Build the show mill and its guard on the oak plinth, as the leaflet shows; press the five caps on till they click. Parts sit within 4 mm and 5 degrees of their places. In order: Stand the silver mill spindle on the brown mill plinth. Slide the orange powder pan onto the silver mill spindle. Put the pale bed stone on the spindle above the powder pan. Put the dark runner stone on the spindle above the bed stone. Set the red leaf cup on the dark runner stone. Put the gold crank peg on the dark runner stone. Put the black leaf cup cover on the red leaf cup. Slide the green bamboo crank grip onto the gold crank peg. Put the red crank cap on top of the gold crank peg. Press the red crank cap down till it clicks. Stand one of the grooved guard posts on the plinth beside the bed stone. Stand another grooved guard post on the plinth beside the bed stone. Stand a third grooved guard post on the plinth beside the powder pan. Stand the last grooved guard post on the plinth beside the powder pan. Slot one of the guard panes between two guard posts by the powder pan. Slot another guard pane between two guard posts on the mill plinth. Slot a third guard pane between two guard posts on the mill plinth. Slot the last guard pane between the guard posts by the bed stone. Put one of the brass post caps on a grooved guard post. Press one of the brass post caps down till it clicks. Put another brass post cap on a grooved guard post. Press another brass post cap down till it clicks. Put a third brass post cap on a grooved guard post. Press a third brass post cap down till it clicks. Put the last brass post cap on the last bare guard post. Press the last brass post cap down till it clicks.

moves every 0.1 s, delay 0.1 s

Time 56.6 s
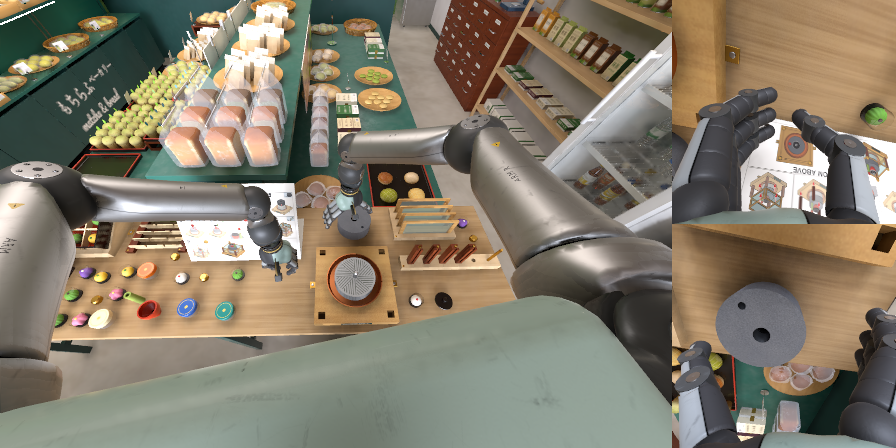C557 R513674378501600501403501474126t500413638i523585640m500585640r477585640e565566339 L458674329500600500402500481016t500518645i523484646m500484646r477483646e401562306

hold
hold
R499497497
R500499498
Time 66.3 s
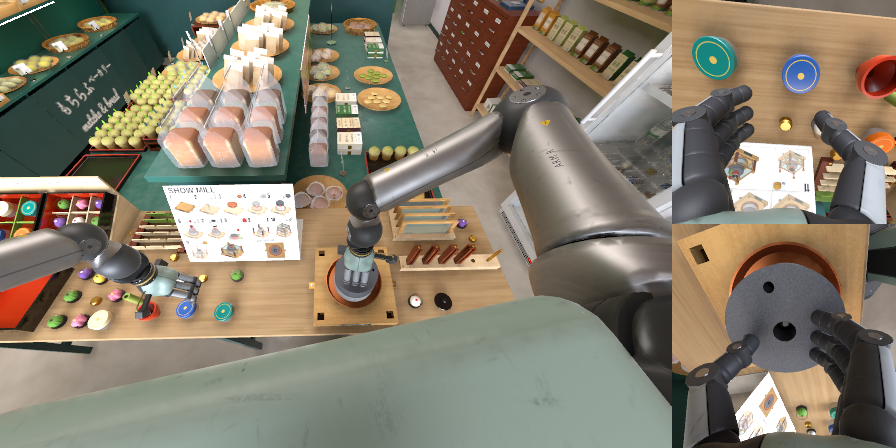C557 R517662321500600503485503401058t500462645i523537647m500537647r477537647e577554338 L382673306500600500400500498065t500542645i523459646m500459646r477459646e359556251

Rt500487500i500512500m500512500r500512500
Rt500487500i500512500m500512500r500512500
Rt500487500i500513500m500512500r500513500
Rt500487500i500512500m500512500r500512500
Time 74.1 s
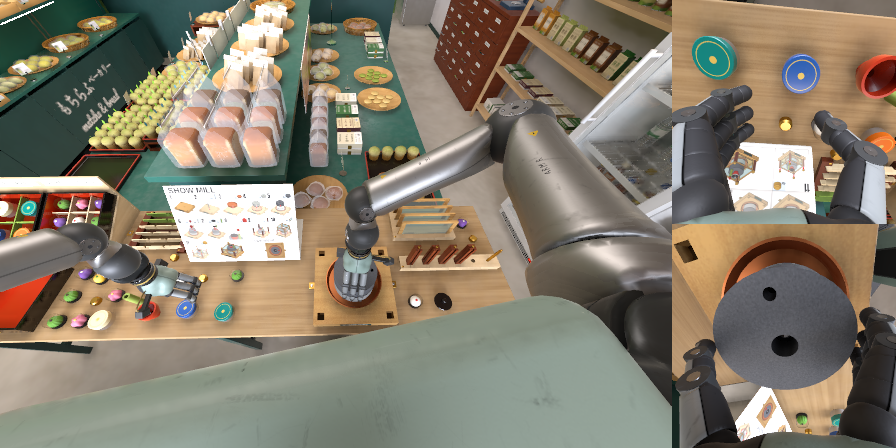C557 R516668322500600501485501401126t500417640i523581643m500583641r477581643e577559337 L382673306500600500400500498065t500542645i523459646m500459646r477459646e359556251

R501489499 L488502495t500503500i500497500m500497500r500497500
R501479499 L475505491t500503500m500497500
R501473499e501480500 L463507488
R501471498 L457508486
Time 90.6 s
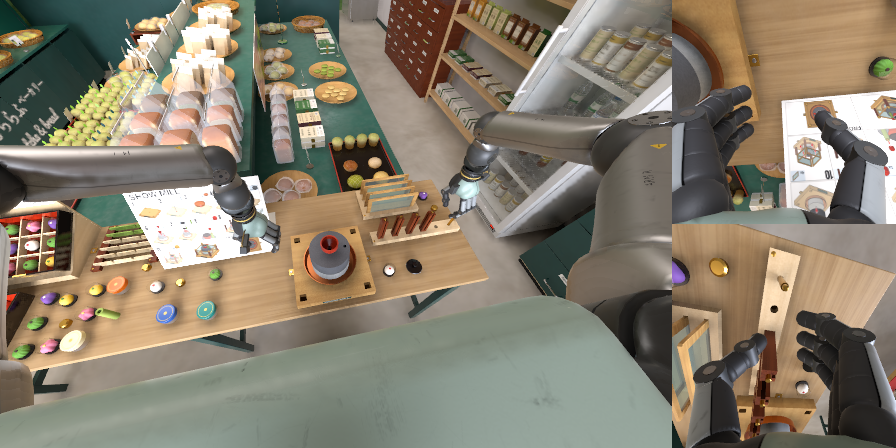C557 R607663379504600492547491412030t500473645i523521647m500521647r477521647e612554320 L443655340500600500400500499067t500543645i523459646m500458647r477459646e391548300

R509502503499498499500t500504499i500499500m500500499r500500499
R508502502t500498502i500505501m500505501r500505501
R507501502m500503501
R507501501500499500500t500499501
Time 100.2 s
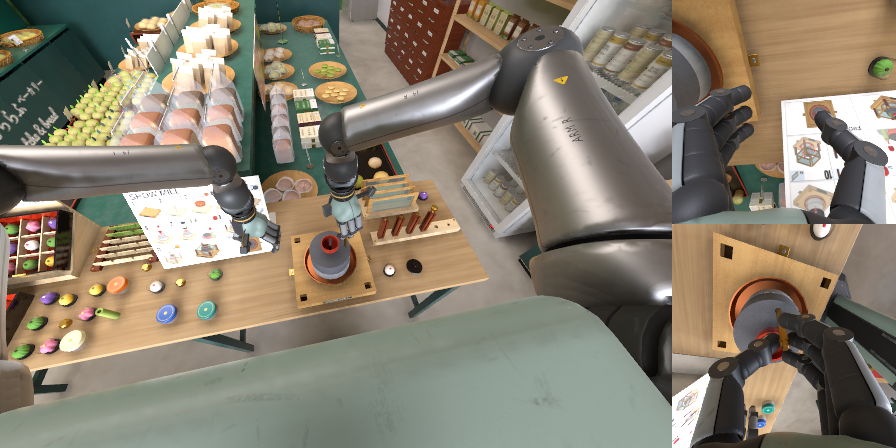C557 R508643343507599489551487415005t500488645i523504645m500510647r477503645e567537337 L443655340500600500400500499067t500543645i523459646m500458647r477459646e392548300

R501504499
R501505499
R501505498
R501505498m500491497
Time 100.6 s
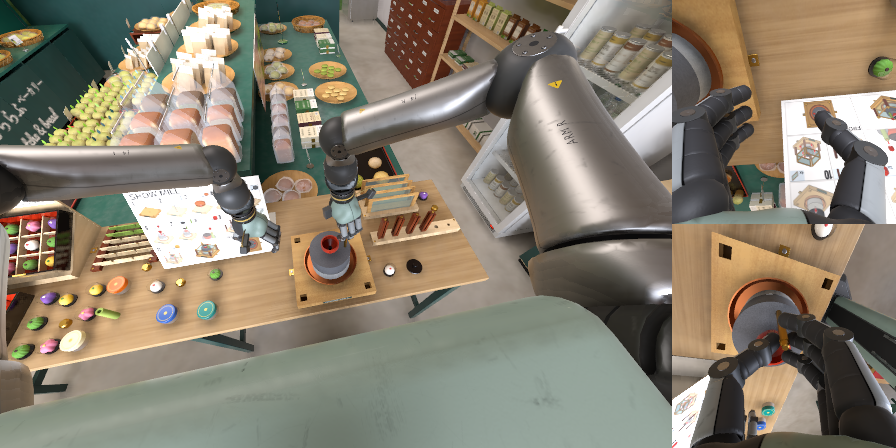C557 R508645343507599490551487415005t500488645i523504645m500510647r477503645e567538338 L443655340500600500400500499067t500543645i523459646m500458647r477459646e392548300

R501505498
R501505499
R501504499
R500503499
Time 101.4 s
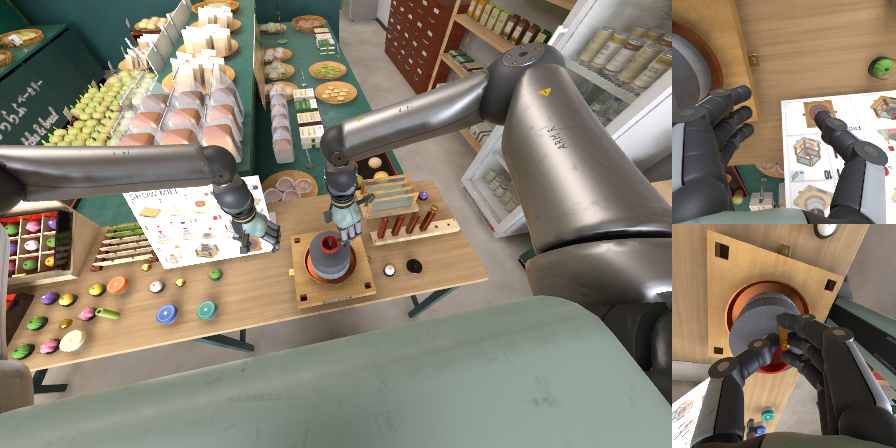C557 R508649343507599489551487415005t500488645i523504645m500510647r477503645e566541338 L443655340500600500400500499067t500543645i523459646m500458647r477459646e392548300

hold
Ri500499500m500492497r500499500
Rt500502500m500497499
Rt500499500i500501500m500501500r500501500
hold
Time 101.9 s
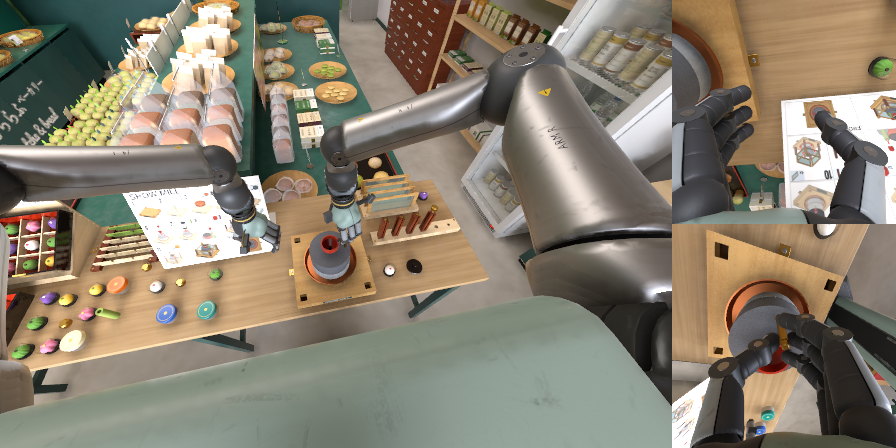C557 R508649342507599490551487415005t500487645i523503645m500510647r477503645e566541338 L443655340500600500400500499067t500543645i523459646m500458647r477459646e392548300

Ri500502500r500502500
Rt500499500i500502500m500501500r500502500
Rt500498500i500503500m500502500r500503500
Rt500494499i500507500m500506499r500507500
Rt500493500i500511501m500506499r500512501
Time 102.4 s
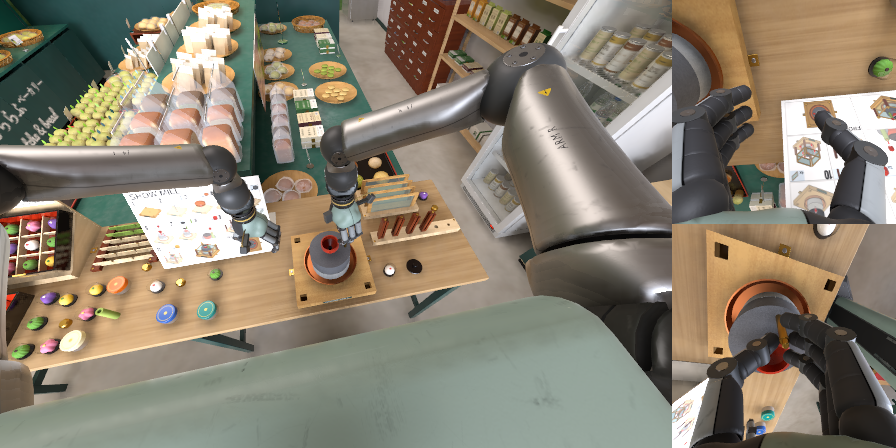C557 R508649342507599490551487415009t500485645i523506645m500513648r477505645e566541338 L443655340500600500400500499067t500543645i523459646m500458647r477459646e392548300

Rt500495500i500510501
Rt500498500m500502500
hold
Ri500502500r500502500
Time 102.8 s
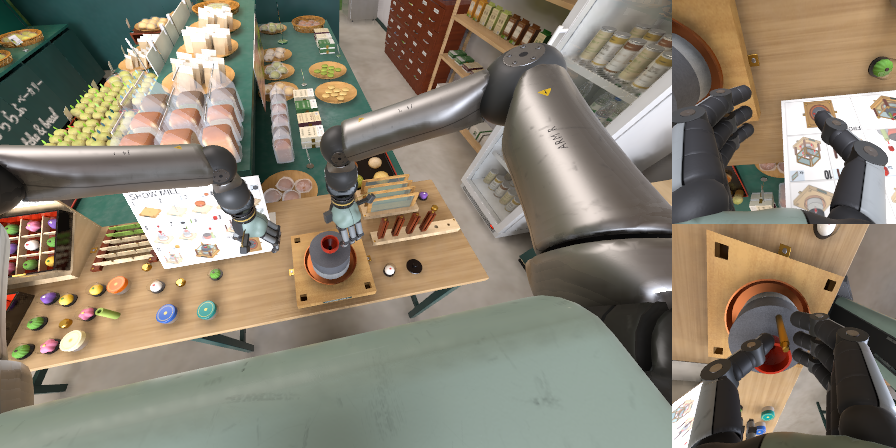C557 R508649343507599490551487415019t500480645i523516646m500518647r477516646e566541338 L443655340500600500400500499067t500543645i523459646m500458647r477459646e392548300

R500490499
R501478499t500499500i500502500m500501500r500502500
R503472499t500496500i500505500m500504500r500505500
R506473498t500495500i500505500m500505500r500506500
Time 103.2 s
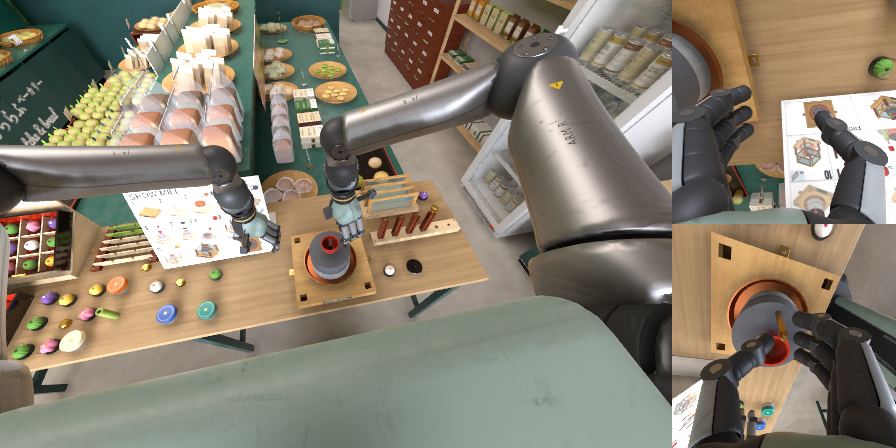C557 R509643343507599490551488415020t500480645i523518646m500518647r477518646e567539338 L443655340500600500400500499067t500543645i523459646m500458647r477459646e392548300

R513484498e512489497
R523501498501500500500e518497497
R532516497501500501500r500501500e525506496
R538527497501500501500i500501500m500501500
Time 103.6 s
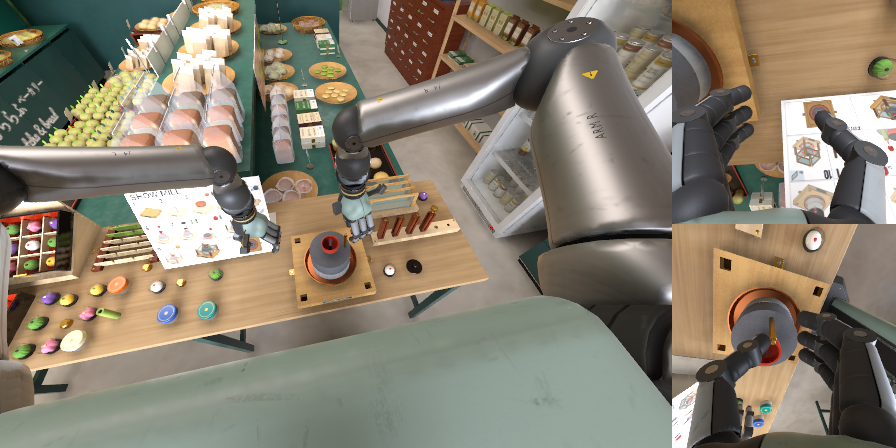C557 R516640342507599491551489415029t500476645i523522646m500522647r477523646e574534336 L443655340500600500400500499067t500543645i523459646m500458647r477459646e392548300

R542531496501500501500
R543532496501500501500
R543532495502500501500
R543532495502500501500e538527486
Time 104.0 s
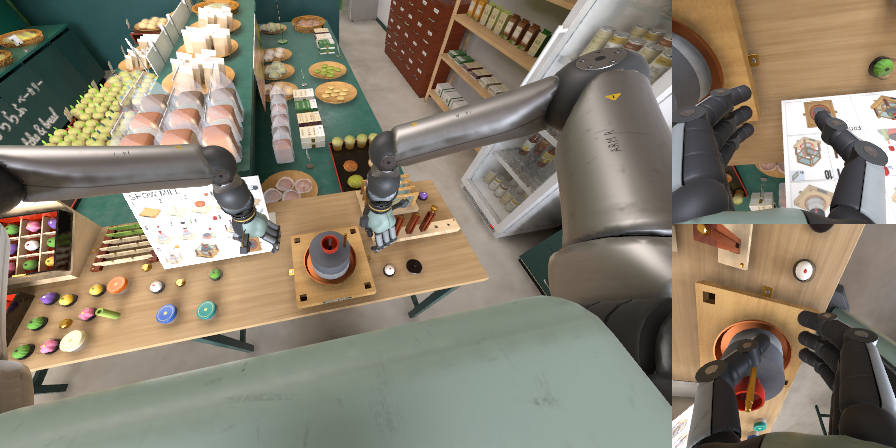C557 R534654341505600492551490415030t500476645i523523646m500523647r477523646e588541333 L443655340500600500400500499067t500543645i523459646m500458647r477459646e391548300

R542532496502500501500e539530483
R542532496e535529480 Le502502501
R542532496501500501500
R540532497502500501500e529523478
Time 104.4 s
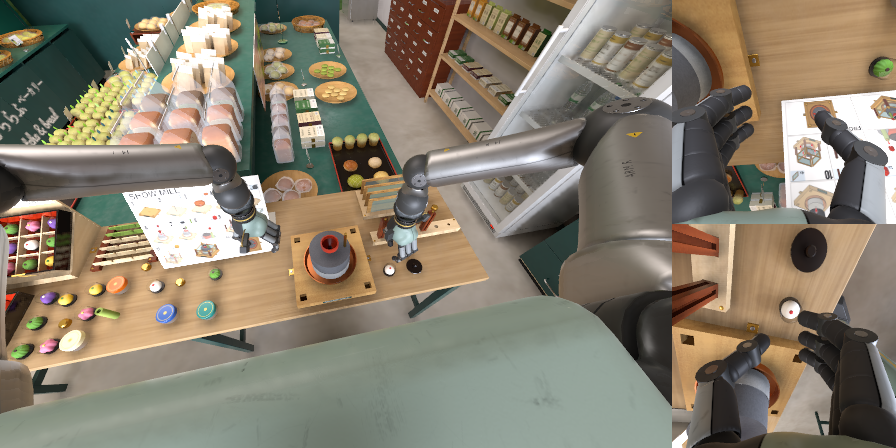C557 R552668340504600494551493414030t500476645i523523646m500523647r477523646e605552326 L443654340500600500400500499067t500543645i523459646m500458647r477459646e391548300

R536529497e525520479
R533525496
R527521497501500501500
R521517498
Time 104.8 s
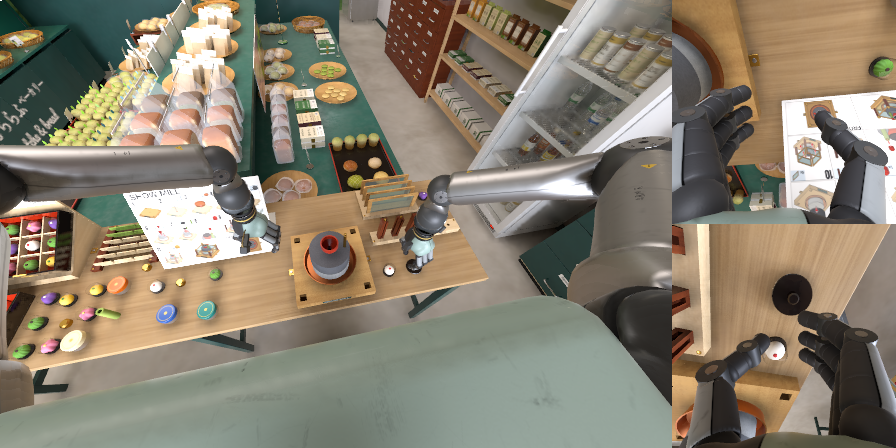C557 R568681339503600495551495414030t500476645i523523646m500523647r477523646e615561317 L443655340500600500400500499067t500543645i523459646m500458647r477459646e391548300

R515511498501500500500
R510507498
R505504498501500500500
hold
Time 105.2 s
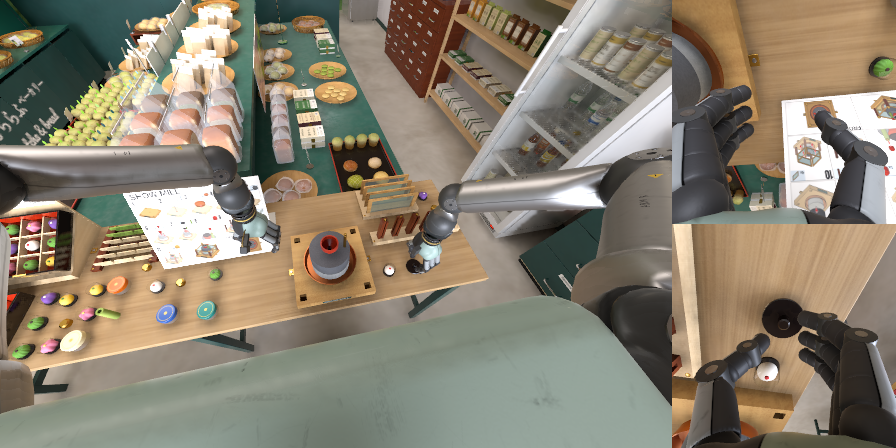C557 R574687338502600496551496414030t500476645i523523646m500523647r477523646e619563313 L443655340500600500400500499067t500543645i523459646m500458647r477459646e391548300

hold
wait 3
R498498499
hold
R498499499
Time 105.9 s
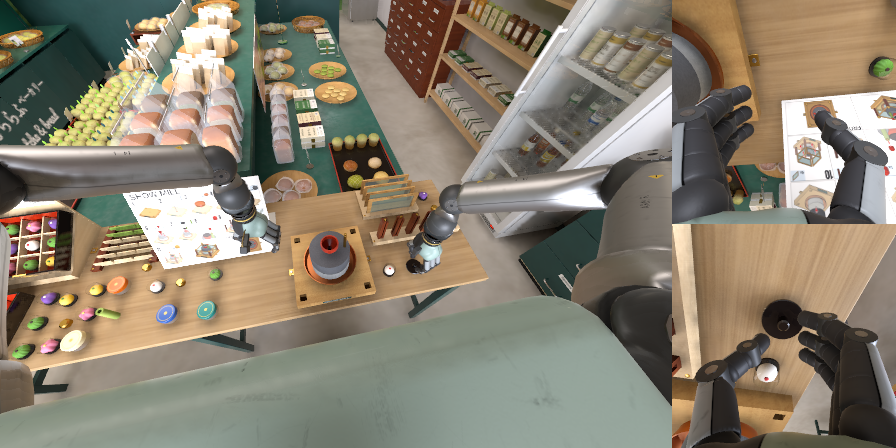C557 R574686339502600497551496414030t500476645i523523646m500523647r477523646e619563313 L443655340500600500400500499067t500543645i523459646m500458647r477459646e391548300

hold
hold
R500509498
R501518498t500501500i500499500m500498500r500499500
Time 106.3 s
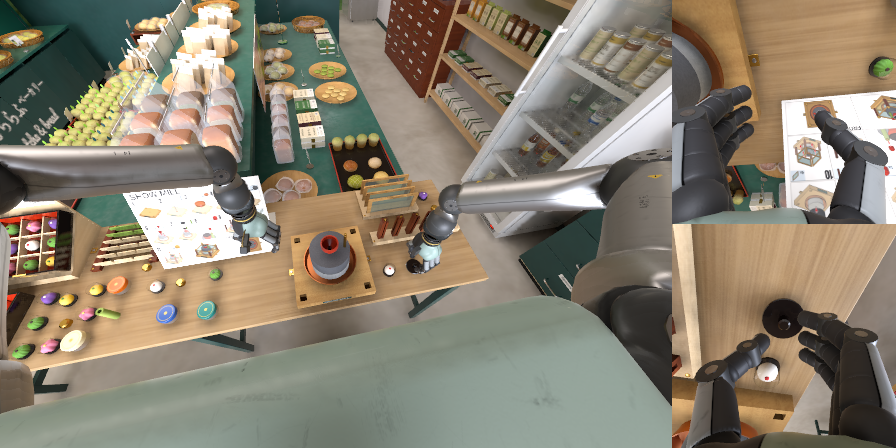C557 R574687339502600497551496414030t500476645i523523646m500523647r477523646e619563313 L443655340500600500400500499067t500543645i523459646m500458647r477459646e391548300

R501520499t500504500i500495500m500494500r500495500
R500517499
R499509498t500504500i500495500m500494500r500495500
Rt500504500i500495500m500494500r500495500
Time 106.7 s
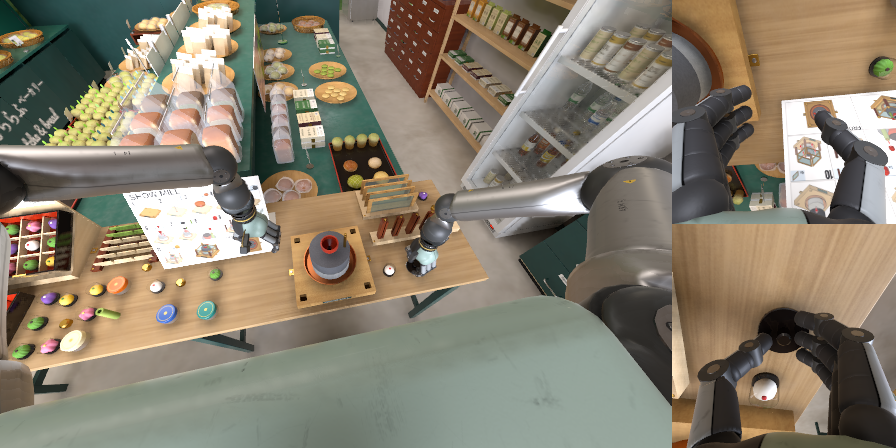C557 R574695339502600497551496414022t500479644i523519646m500518647r477519646e617568314 L443655340500600500400500499067t500543645i523459646m500458647r477459646e391548300

Rt500504501i500495500m500494500r500495500
Ri500495500m500494499r500495500
Rt500504500i500495500m500499499r500495500
R500500499t500505500i500495500m500500499r500495500
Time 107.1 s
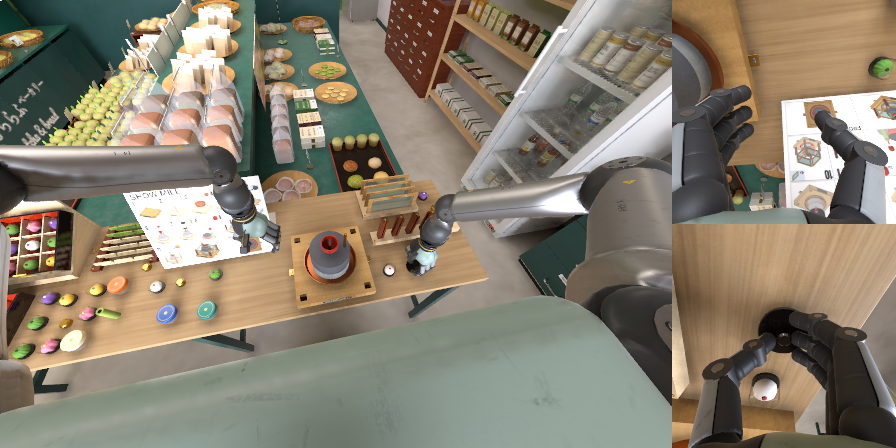C557 R574695339502600497551497414014t500482645i523514647m500514647r477514646e617568314 L443655340500600500400500499067t500543645i523459646m500458647r477459646e391548300

R500499499t500505500i500495500r500495500
Rt500502500i500495500r500495500
Rt500499500i500495500r500495500
Ri500495500r500495500
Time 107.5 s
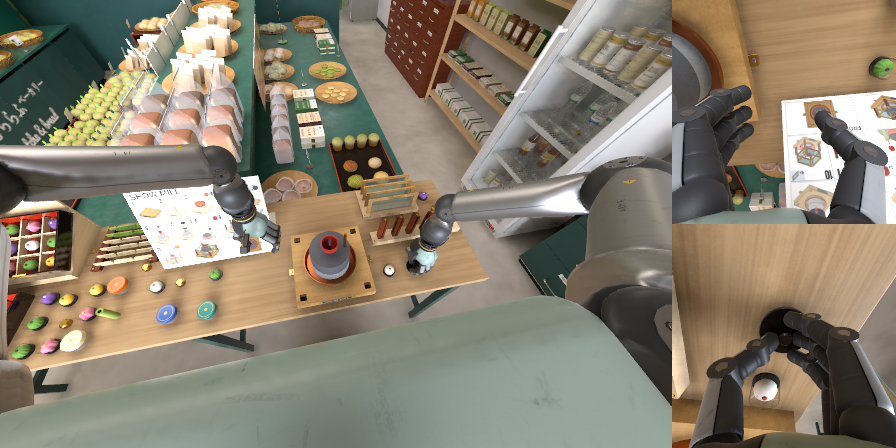C557 R574695338502600497551496414013t500486645i523509647m500516647r477509647e617568314 L443655340500600500400500499067t500543645i523459646m500458647r477459646e391548300

Rt500503499i500500499m500498499r500500499
Rt500507498i500499499m500496499r500499499
Rt500511496i500498498m500495498r500498498
R499492499m500494498 L493500497t500496500i500504500m500503500r500504500
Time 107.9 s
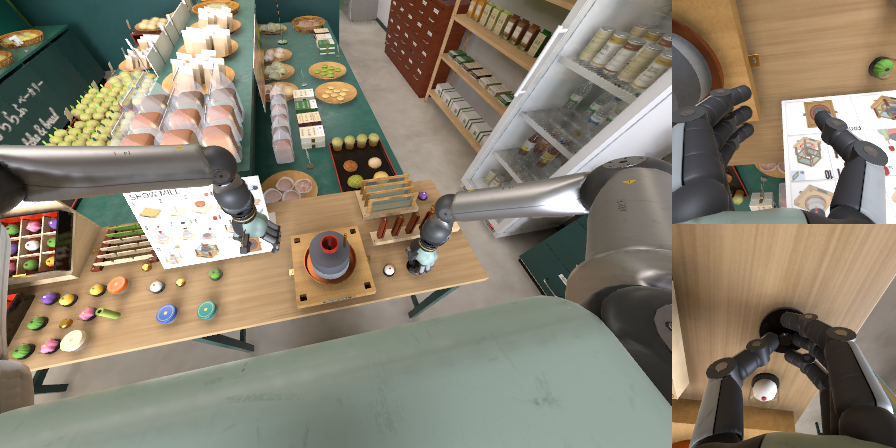C557 R574695338502600497551496414012t500486645i523506646m500516647r477506646e617568314 L443655340500600500400500499067t500543645i523459646m500458647r477459646e391548300

R497479498m500493498 L481502492t500493500i500507500m500507500r500507500
R488468497m500491497e503484501 L468503487t500490500i500510500m500510500r500510500
R475463494t500506498e497485506 L456504483t500488500i500512500m500512500r500511500
R465464491e489488512 L450505482t500499500i500501500m500501500r500501500
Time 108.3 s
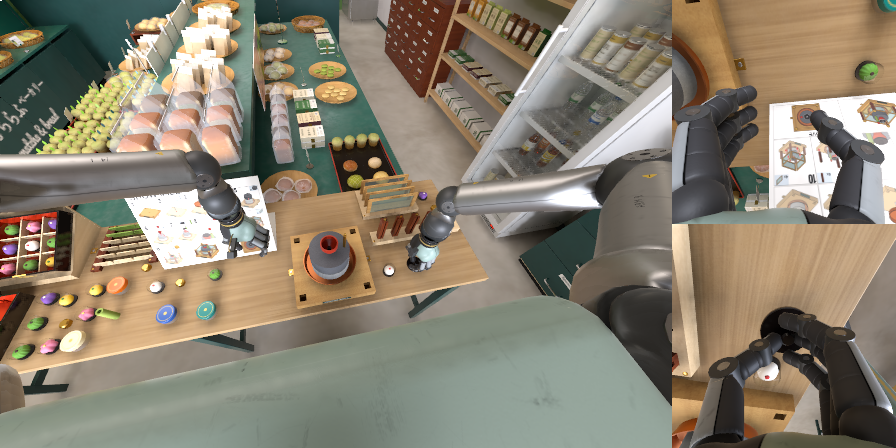C557 R571685338502600497551497414011t500489644i523504645m500518647r477504645e618564313 L432656336500600500400500499054t500536645i523466646m500465647r477466646e385548295

R458468490 L448506481t500495499i500502500m500503499r500503500
R455471491 L448506481t500498500i500501500m500503500r500502500
R455472491 L449505482t500495500i500505500m500506500r500505500e476500467
R455472490 L450505482t500496500m500505500r500505500e478504466
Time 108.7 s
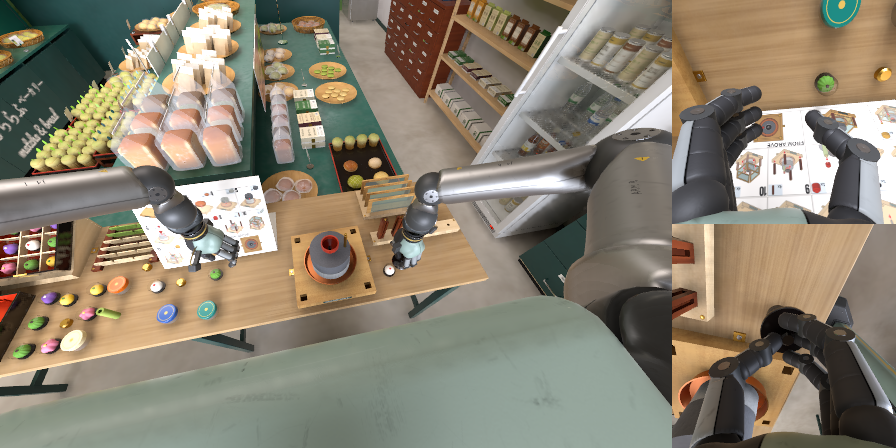C557 R553672334502600497551496414011t500489644i523504645m500518647r477504645e613560320 L410659329500600500400500499044t500532645i523469646m500470647r477470647e372549281

R455471490 L450505481t500498500i500501500m500501500r500501500e479509464
R455471489 L449505481500500500500t500494499i500503500m500503499r500503500e483508465
R454471490 L448505481t500500501i500500501m500501500r500500501e485503469
R454473491 L450505482t500496500i500502500m500503500r500502500
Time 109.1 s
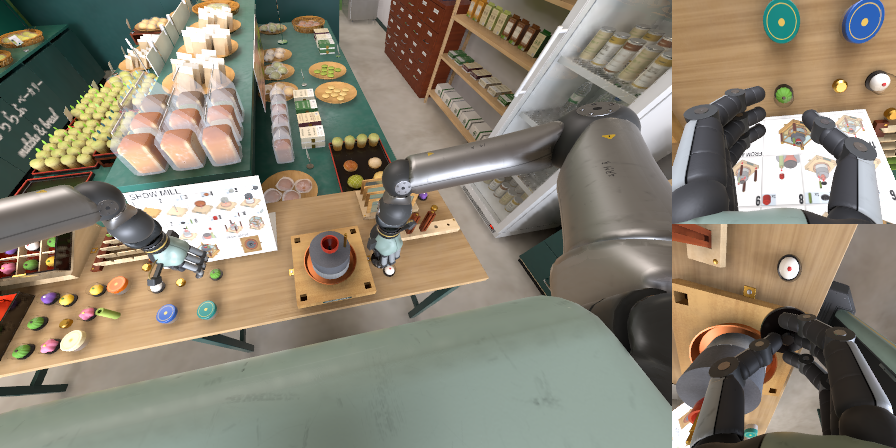C557 R533659330502600497551496414011t500489644i523504645m500518647r477504645e599556329 L388661321500600500400500499037t500528645i523473646m500473646r477473646e363551265

R453474492e452476518 L451505483t500501500m500500501r500501500e492508473
R453476496e450475515 L454505483m500500501r500501500
R454479501e452481510 L459504484t500501500m500499500
R457483507e454479506 L466503487
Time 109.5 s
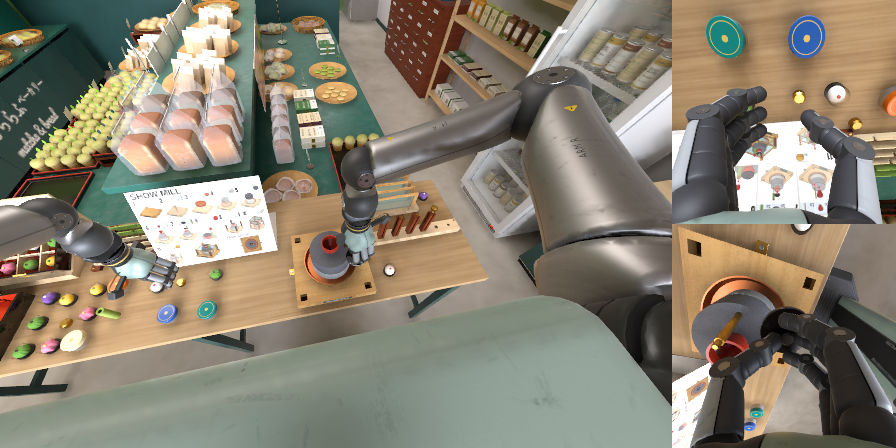C557 R513648328503600497551496414011t500489644i523504645m500518647r477504645e579547337 L367664314501600500400501499036t500527645i523474647m500474647r477474647e359553252

R464489515e461482503 L473501490
R474495520 L481500493
R485499521 L487501495
R492501518 L493500497
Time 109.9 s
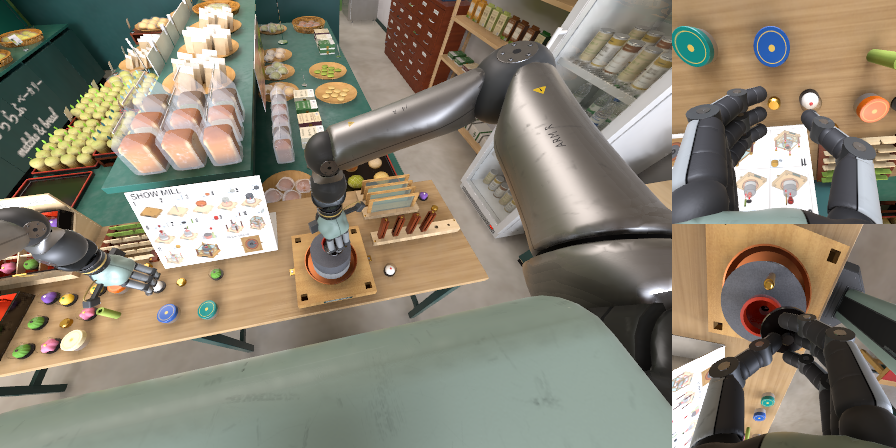C557 R498645335503600497551496414011t500489644i523504645m500518647r477504645e564541339 L356665310501600500400501499036t500528645i523474647m500474647r477474647e358553247

R497502513
R500501507
R501500502
hold
